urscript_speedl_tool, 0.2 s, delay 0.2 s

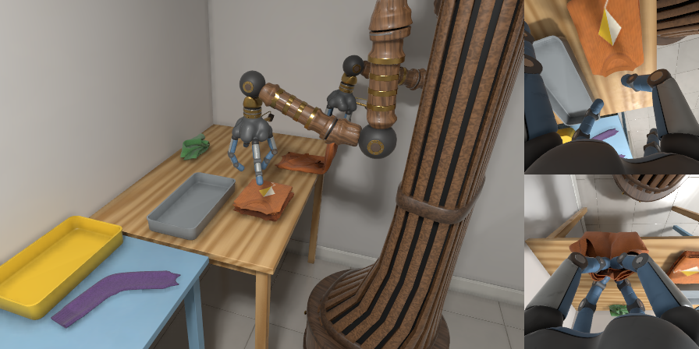R 318 594 1540, -17 98 6, -89 -13 -43, 8, tips 0 -15 176, 12 -3 175, -2 13 175, -12 1 174. L -23 587 1170, 0 100 0, 98 0 19, 54, tips 0 37 179, 146 0 157, 0 -37 178, -142 0 161. Base. Camera 1580, 1 47 88, 100 -2 0

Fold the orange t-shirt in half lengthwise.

speedl(in_tool([-0.078, 0.076, 0.036, 0.27, 0.27, 0.00]), a=5) # right
rq_move(255) # right
set_thumb([0.000, 0.000, 0.000]) # right
set_index([0.000, 0.000, 0.000]) # right
set_middle([0.000, 0.000, 0.000]) # right
set_ring([0.000, 0.000, 0.000]) # right
speedl(in_tool([0.000, 0.000, 0.000, 0.00, 0.00, 0.00]), a=5) # left
rq_move(184) # left
set_thumb([0.000, 0.000, 0.000]) # left
set_index([0.000, 0.000, 0.000]) # left
set_middle([0.000, 0.000, 0.000]) # left
set_ring([0.000, 0.000, 0.000]) # left
set_base([0.000, 0.000, 0.00])
